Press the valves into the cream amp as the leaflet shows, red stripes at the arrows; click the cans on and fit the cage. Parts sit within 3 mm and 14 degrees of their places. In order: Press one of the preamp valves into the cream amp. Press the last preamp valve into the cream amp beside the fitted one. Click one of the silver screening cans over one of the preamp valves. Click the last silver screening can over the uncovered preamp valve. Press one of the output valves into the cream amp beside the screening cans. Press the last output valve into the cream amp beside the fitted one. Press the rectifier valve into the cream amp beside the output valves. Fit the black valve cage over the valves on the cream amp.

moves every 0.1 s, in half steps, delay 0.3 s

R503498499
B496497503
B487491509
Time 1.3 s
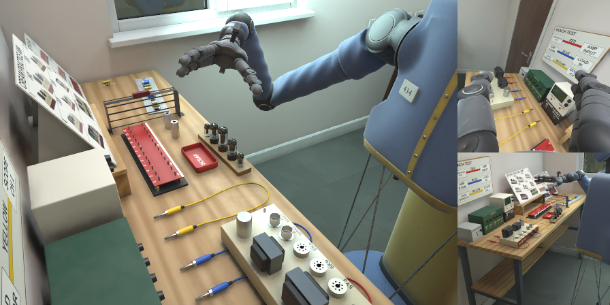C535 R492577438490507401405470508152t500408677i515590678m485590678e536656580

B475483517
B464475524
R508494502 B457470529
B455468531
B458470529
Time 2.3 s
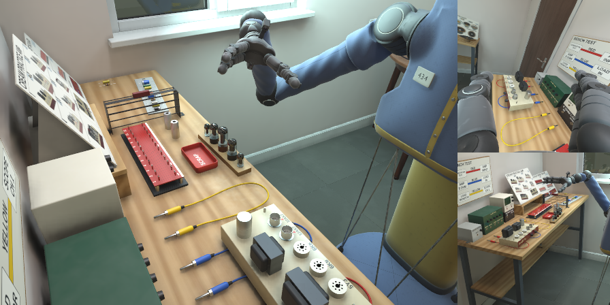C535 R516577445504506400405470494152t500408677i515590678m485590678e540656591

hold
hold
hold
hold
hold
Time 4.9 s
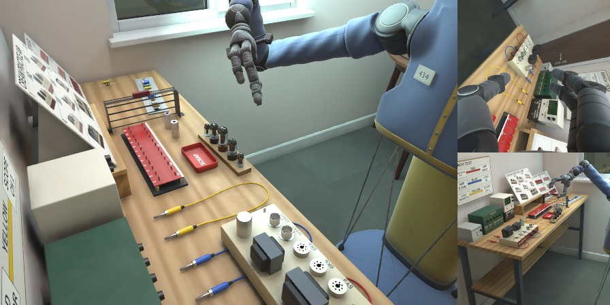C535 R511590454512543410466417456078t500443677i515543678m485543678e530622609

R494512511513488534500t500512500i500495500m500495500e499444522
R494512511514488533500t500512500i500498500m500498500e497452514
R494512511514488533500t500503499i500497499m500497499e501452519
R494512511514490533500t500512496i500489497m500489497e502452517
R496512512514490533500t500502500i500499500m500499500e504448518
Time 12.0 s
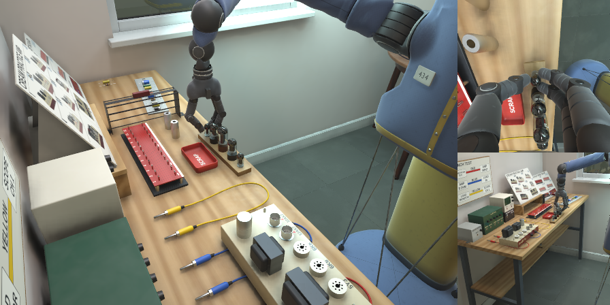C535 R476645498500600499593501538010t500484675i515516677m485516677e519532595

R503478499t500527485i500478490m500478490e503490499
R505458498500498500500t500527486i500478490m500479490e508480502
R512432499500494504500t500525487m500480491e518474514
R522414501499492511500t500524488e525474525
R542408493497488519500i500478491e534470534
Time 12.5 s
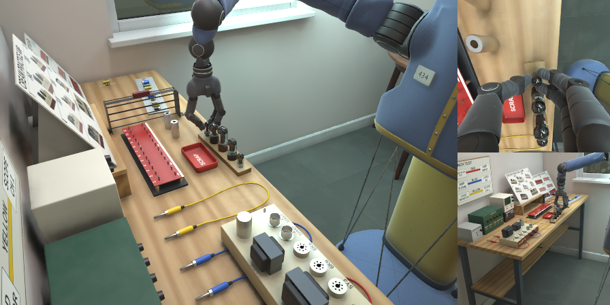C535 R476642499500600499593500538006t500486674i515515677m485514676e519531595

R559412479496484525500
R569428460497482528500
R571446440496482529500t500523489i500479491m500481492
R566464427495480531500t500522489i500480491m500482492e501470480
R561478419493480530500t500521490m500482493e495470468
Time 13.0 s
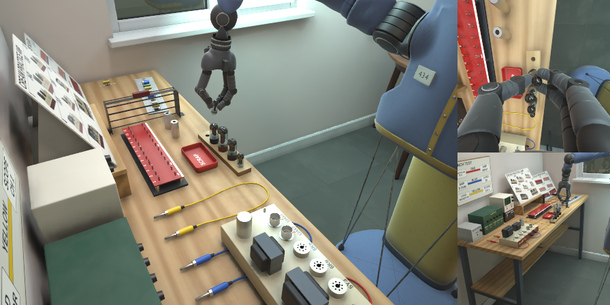C535 R486620496484599495586517547006t500486674i515515677m485514676e527522601

R557486410489478528500t500520490i500481492m500483493e487474457
R553490406488478527500i500482492m500484493e481478447
R547494403489478526500t500519491e476480435
R544500401490478519500i500483493m500485494e475486428
R539502398498478504500t500518492e474488422
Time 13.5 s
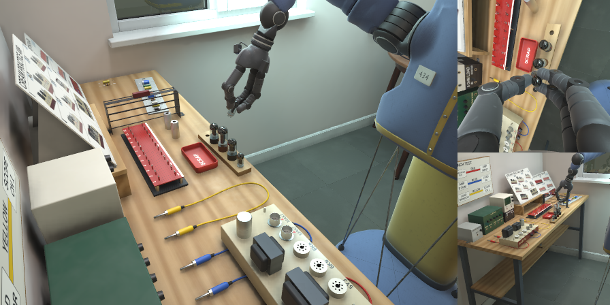C535 R501613474458589484567543560006t500486675i515515677m485514677e526512592

R532502397508480486500e474490418
R528504393513482475500i500484493e476490410
R525506393515484472500t500517492m500486494e478494402
R524506391517486468500e478498388
R522508391519490469500i500485494m500487495e481502379
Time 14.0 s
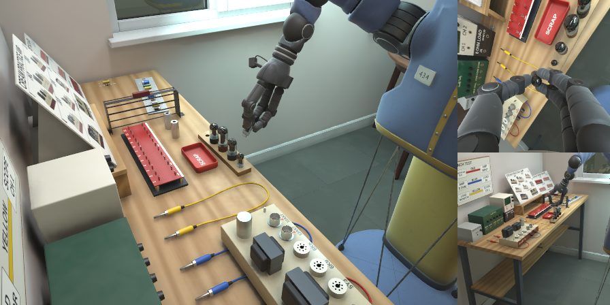C535 R511614446458587475553546572006t500486675i515515677m485514677e520505567

R521510393520494472500e486506370
R521510393520498472500e490512361
R519512392519500474500t500516493e498514356
R517516391518500478500
R514518401514500487500
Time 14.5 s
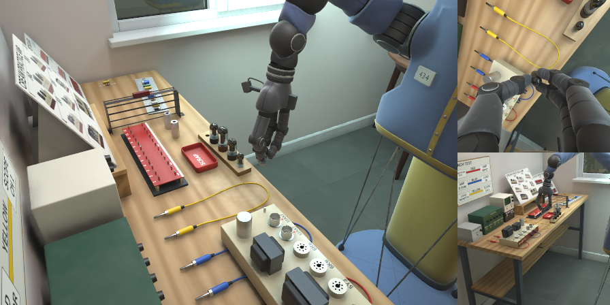C535 R518617417487599489555516582007t500486675i515515677m485514677e515502532

R515518413509500491500t500515493
R512514436i500486494m500488495
R508512459
R503504481
hold
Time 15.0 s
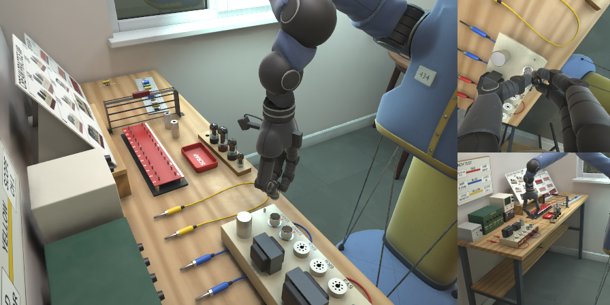C535 R521622390503600504556495583007t500486675i515515677m485514677e517506496

hold
R503498499
R504500497
R503506499
R502514501501500498500
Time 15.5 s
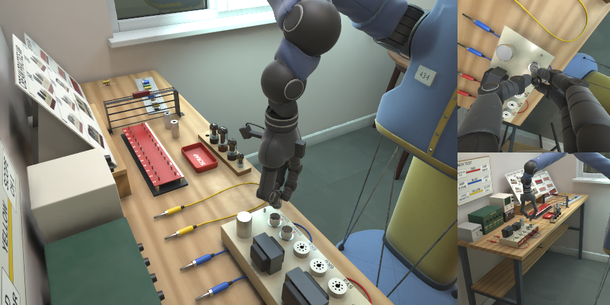C535 R522623386503600503556496583007t500486675i515515677m485514677e518508490

R502520501
R501524498e496516491
R504526497e496516491
R504524497e492518494
R503518499500500500500e493516496
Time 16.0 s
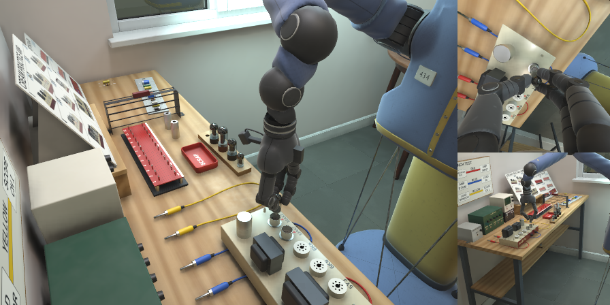C535 R522626386503600503556495583007t500486675i515515677m485514677e517510489

R502514501
hold
R503500499
hold
hold
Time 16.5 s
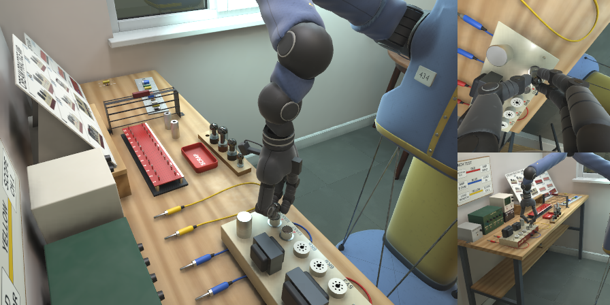C535 R521633386504600503556495583007t500486675i515515677m485514677e516513488

R503506499t500523488i500479490m500481491
R503512499t500525486i500477489m500479490
R504514500t500526486i500476489m500478490
R504520500
R504526500
R504530500t500526486i500478491
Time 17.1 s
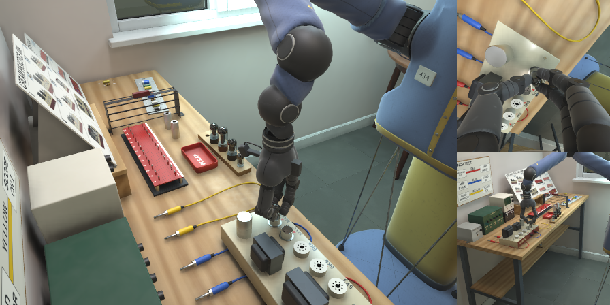C535 R521634386504600503556495583006t500486674i515515677m485514676e516514488

R504530500
hold
hold
R506516501
R504504500
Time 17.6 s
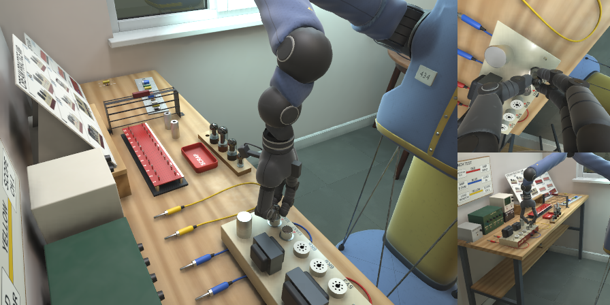C535 R521635386503600503556495583005t500487674i515515676m485514676e515515487

R504496500
R504492500
R504492500
hold
hold
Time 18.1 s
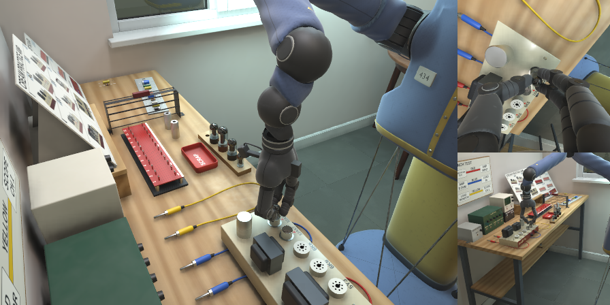C535 R521634386504600504556495583005t500487674i515515677m485514677e516515487

R504494500t500514494i500488496m500489496
R504496500t500501500i500499500m500500501
Rt500499500i500502500m500502500
Rt500498500i500503500m500503500
Rt500497499i500504499m500504499
Rt500492500i500508500m500510500
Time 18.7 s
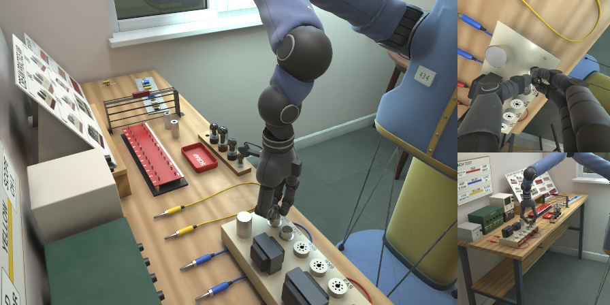C535 R521634386503600503556495583008t500485675i515516678m485514678e515514488

Rt500489501i500509500m500511500
Rm500509501
Ri500503500m500504500
R503484499t500498501m500501501
R502468501
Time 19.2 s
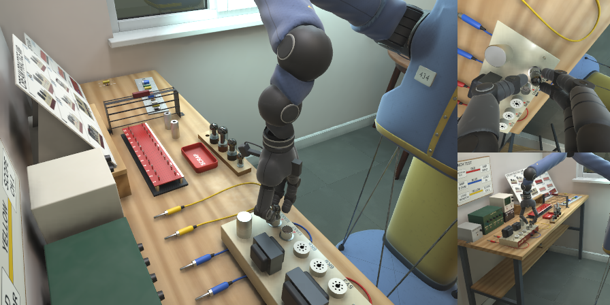C535 R522634386504600503556495583027t500475675i515525677m485524677e515514488

R498460512500502500500
R494462528500504500500i500500501e501478532
R488472557499506502500
R481484583499510502500
R476496596499512502500
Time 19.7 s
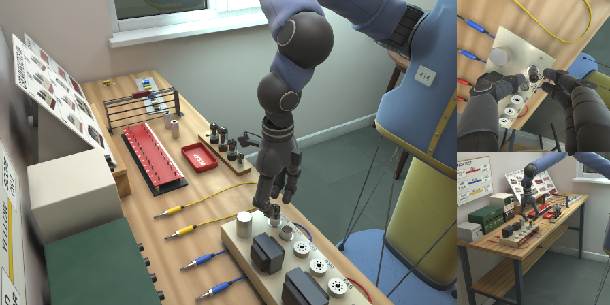C535 R521629388504600503556495583032t500472677i515527678m485527678e516512490

R474500595499514502500e481504594
R477504594500516500500e484506594
R478508592499516502500e487512593
R477512594501516503500e488516594
R477512594501514503500e491518593
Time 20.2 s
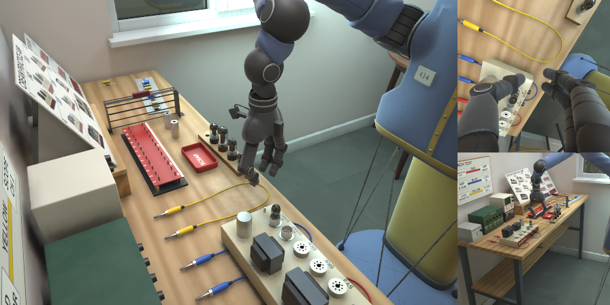C535 R514626412502600501565498576032t500472677i515527678m485527678e512509513

R477514594499514502500e494520596
R478518592499514502500e497522591
R480520584502512501500e500522581
R483518570502508501500e501522566
R488518552502506501500e499520552
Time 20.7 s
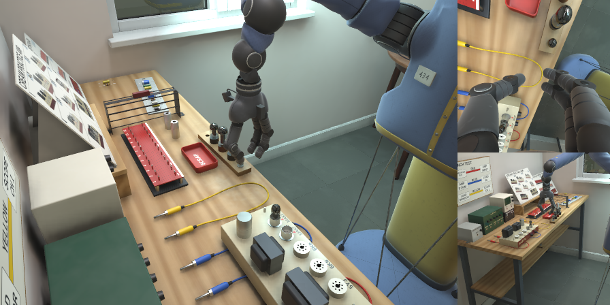C535 R508630438501600499576500566032t500472677i515527678m485527678e510512540

R493514535e500514534
R498508517502502501500
hold
hold
R503508499
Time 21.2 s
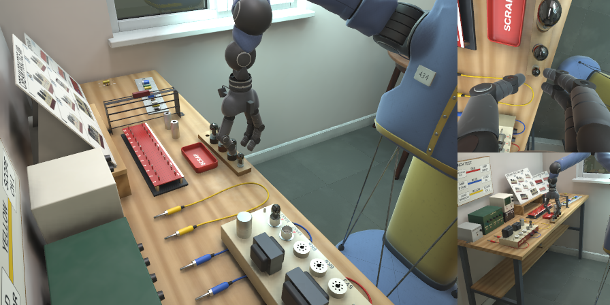C535 R503635454500600499579500561032t500472677i515527678m485527678e510517557

R503522499
R503530499499500502500
R501532498t500504500i500495500m500495500
R503528499t500512500i500488500m500488500
R503520499t500508498i500493498m500493498
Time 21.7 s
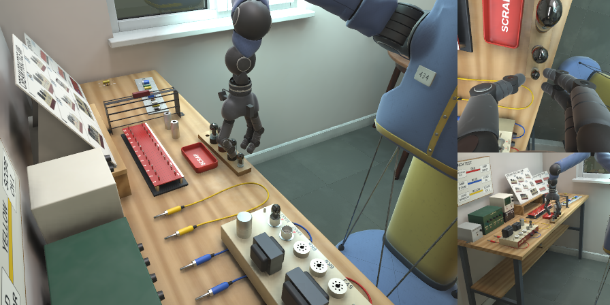C535 R503639454500600500580500560032t500472677i515527678m485527678e510519557

R503508499t500502500i500497500m500497500
Rt500502499i500497499m500498499
R504498497t500513496i500489497m500489497
Rt500502500i500497500m500497500
R503498499t500501500i500498500m500498500
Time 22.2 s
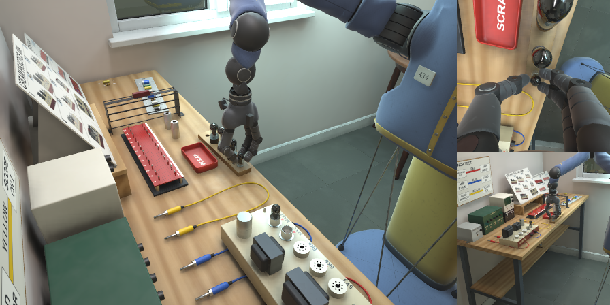C535 R503645454499600499580501560017t500480676i515519678m485519678e508523557

Rt500512495i500489496m500491497
Rt500524488i500481491m500482492
Rt500525487i500480491m500481491
R503488499t500523489m500481492
R503474499e506484501
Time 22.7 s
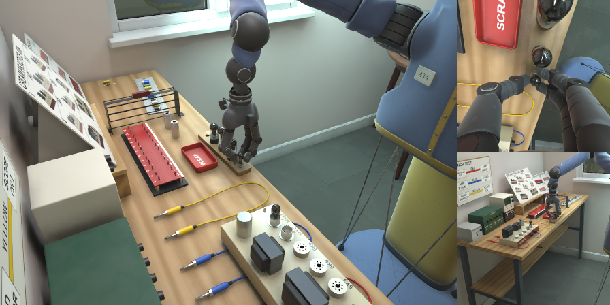C535 R503645454499600499580501560009t500484675i515515677m485515677e508523556

R510464490499502502500e509476496
R527462471497506505500t500521490i500482493e506480485
R543466453494508511500
R555468436489510517500t500520491i500483493m500483493
R559470427481514519500t500519491
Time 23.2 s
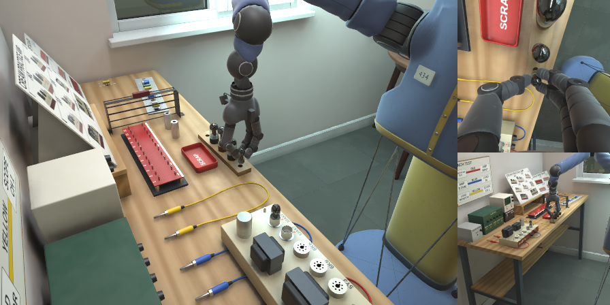C535 R505640452498600499580502559006t500486675i515514677m485515677e509519556

R560470426476516519500i500484493m500484493e503484470
R558472425475516516500t500518492i500485494m500485494e502484462
R555472423475516514500t500517492i500486494e499490459
R553474417477518506500e499492452
R548474415485518494500m500486494e499496438
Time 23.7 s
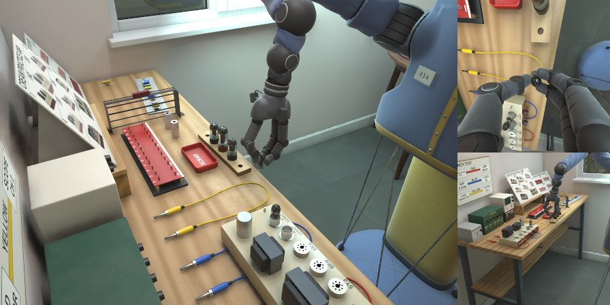C535 R519632434481597485585524547006t500485675i515514677m485514677e510514546

R542474413497516485500e500494428
R534476411506516476500e505496414
R528476410514516474500t500516493e507498406
R521480414518516475500e512502397
R510482410519516476500e516504390
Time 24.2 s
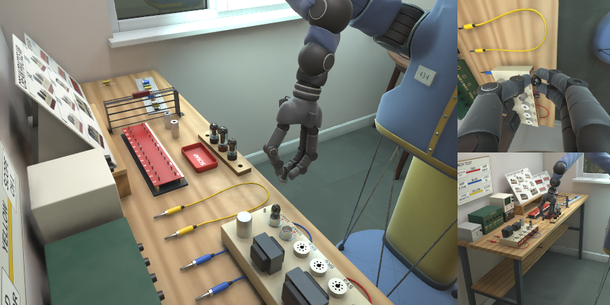C535 R531625411481595477592525529007t500485675i515514677m485515677e511509528

R496488405520514479500e521508380
R483498414517512484500e523512390
R470510429512512490500e528500410
R467518455505508496500i500487495e525494441
R476522478501506498500e509504471
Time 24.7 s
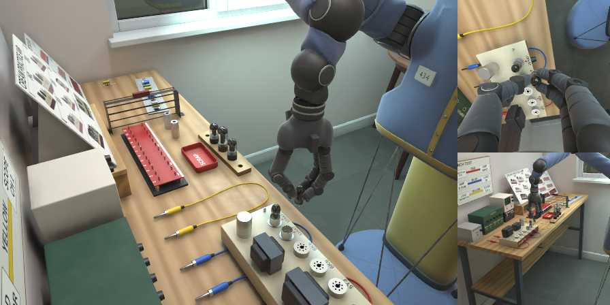C535 R533621386501600496599500517007t500485675i515514677m485514677e515509497

R486518492e498514487
R496508498e496510495
Rm500487495e497506496
Rt500515494
R504498500499500502500
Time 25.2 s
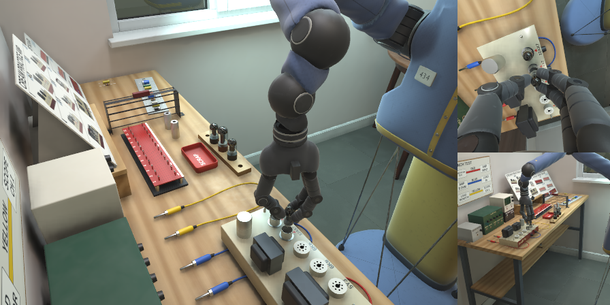C535 R526626378506600500599494511007t500485675i515514677m485514677e520509483

hold
hold
Rt500514494i500488495m500488495
Rt500513494i500489495
R504506497501500503500i500489496m500489496
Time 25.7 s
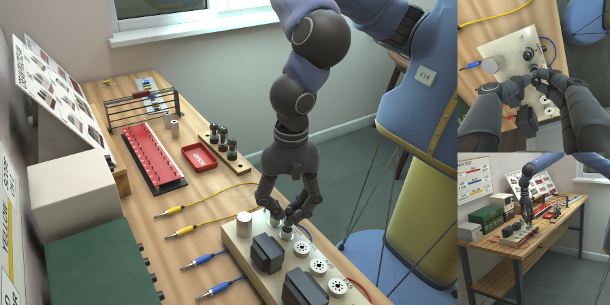C535 R526626378505600500599495511007t500485675i515514677m485515677e520509483

R504514497500500504500
R505520498
R504522500499500502500
R503518499
R501512498
R503506499t500512495i500489496
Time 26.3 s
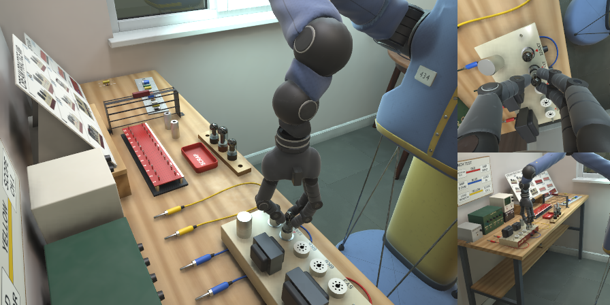C535 R527630377503600500599497511007t500485675i515514677m485515677e519511483

hold
R503498499
Ri500490496
Rt500514494i500487495m500487495
R503504499t500521489i500482492m500481492
R503512499t500522488i500481491m500481491
R503516499t500523488i500480491m500480491
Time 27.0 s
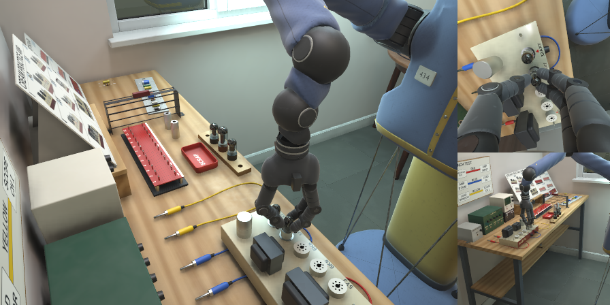C535 R526633377502600499599498511007t500485675i515514677m485515677e518513482

R503522499t500524488m500479491
R503526499t500527486i500478490m500478490
R503532499
hold
hold
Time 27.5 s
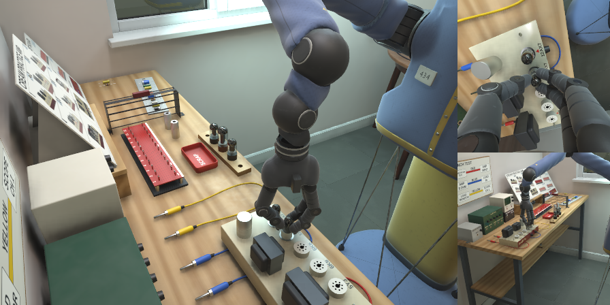C535 R526634377502600499599498511006t500486674i515513677m485514677e518514482

R505516498
R505504498
R503498499
R504492500
hold
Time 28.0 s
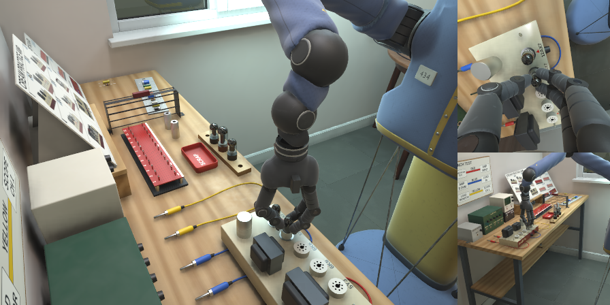C535 R526634378503600499599497511005t500486674i515513676m485514676e518514482

hold
R504494497t500521490i500483493m500482493
R504496497t500507497i500494498m500494498
Rt500499500i500501500m500501500
Rt500498500i500502500m500502500
Rt500497500i500503500m500503500
Rt500497500i500504500m500504500
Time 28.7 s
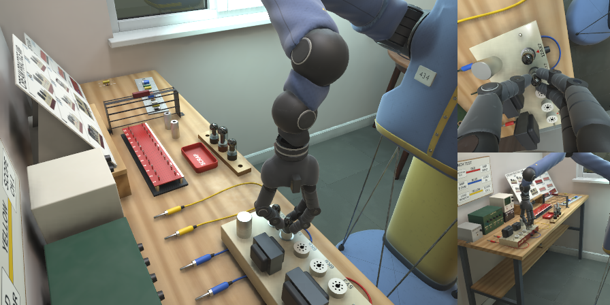C535 R526634378502600499599498511007t500485675i515514677m485515677e518514482

Rt500490501i500511500m500510500
Ri500512500
hold
Rt500497501i500503501
R503492499
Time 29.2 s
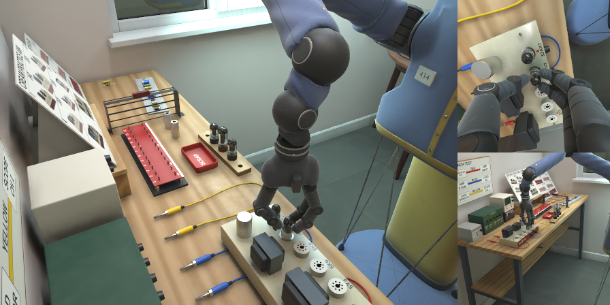C535 R527634377502600499599498511022t500478675i515521677m485522677e518514482

R503474499
R499458506499502502500t500494500i500504500m500505500e510476512
R492450519498506504500
R481450540495510504500
R467462566492516507500
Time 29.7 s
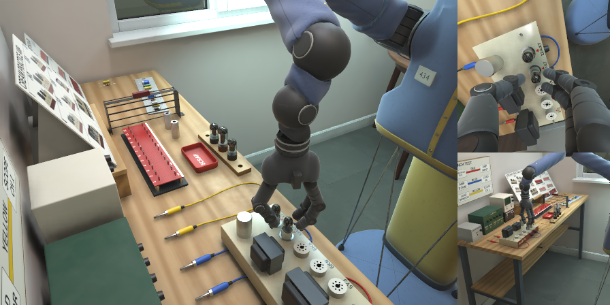C535 R526630377502600499599498510032t500472677i515527678m485527678e518512483

R456474586489520508500e473492610
R453484593488524510500e475496618
R454488594487526511500e477506619
R455494592487528511500e481512621
R455496589485530510500e487514618
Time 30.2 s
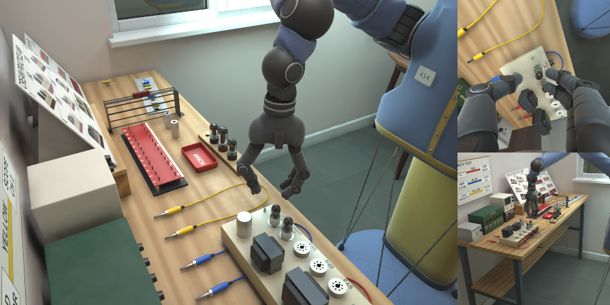C535 R519621391497600493600503499042t500467677i515531678m485532678e516506502

R456500587484530512500e491518615
R458500587486530513500e494520608
R459502585486530513500e499522604
R461502581485532515500e502524598
R462502579486532513500e504526595
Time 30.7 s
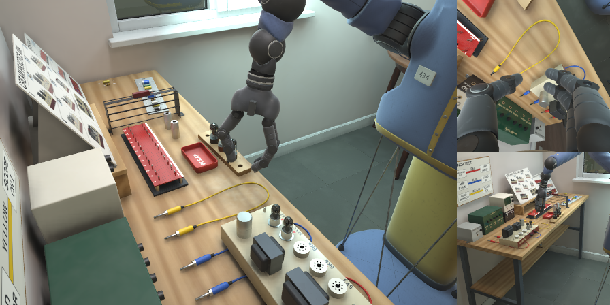C535 R506620416483597482595511471042t500467677i515532678m485532678e512508536

R461504577486530513500e506526590
R460506579485530515500e510528592
R462506579484530512500e513532586
R463506578484530512500e513534582
R463506578485530515500e514536576
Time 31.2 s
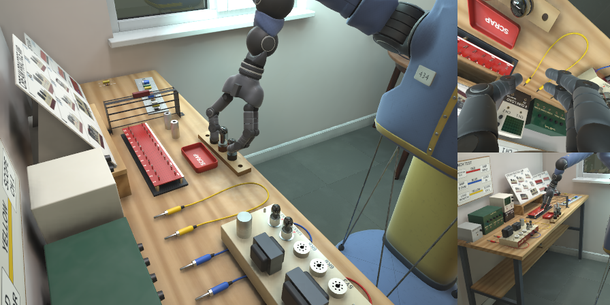C535 R493621439465590475581516443042t500467677i515532678m485532678e513514562

R460506579485532515500e516538576
R458508582486532513500e518542577
R457508584486530513500e520544577
R456510586485530515500e522548578
R455512589485530515500e526552578
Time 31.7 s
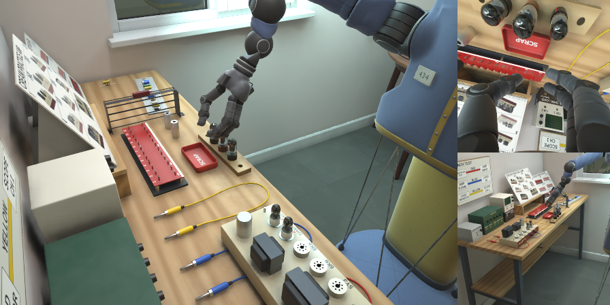C535 R480624463445580476556513418042t500467677i515532678m485532678e517522584

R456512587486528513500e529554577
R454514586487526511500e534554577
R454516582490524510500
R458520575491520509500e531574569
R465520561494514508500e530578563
